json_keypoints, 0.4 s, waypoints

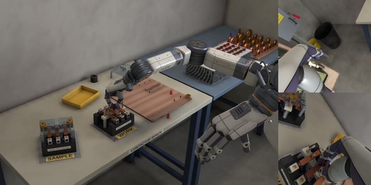R 717 -330 100, 3 -7 -100, 91 -41 6, 4, tips 15 36 125, 24 55 126, 6 56 126, -10 42 60, -21 40 54. L 526 336 390, 0 0 -100, -100 0 0, 96, tips 15 12 123, 21 -106 124, 4 -106 125, -13 -107 122, -28 -104 102. Base. Camera 836 896 904, -16 -84 -51, -99 17 3
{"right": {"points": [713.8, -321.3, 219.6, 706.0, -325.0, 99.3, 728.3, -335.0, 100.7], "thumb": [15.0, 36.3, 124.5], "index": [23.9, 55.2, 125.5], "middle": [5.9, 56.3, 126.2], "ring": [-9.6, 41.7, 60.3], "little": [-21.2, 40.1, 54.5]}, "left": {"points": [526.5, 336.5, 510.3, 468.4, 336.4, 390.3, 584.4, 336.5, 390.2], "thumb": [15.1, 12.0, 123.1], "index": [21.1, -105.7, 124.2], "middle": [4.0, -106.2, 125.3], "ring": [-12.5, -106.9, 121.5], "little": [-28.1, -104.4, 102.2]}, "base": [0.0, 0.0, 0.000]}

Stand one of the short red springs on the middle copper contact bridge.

{"right": {"points": [713.7, -321.3, 207.6, 708.1, -325.9, 87.4, 726.3, -334.1, 88.6], "thumb": [15.3, 42.1, 122.9], "index": [23.3, 52.6, 124.7], "middle": [5.7, 53.0, 124.9], "ring": [-9.8, 41.4, 60.5], "little": [-20.9, 40.1, 54.3]}, "left": {"points": [526.4, 337.1, 510.0, 468.3, 337.1, 390.0, 584.3, 337.1, 389.9]}}
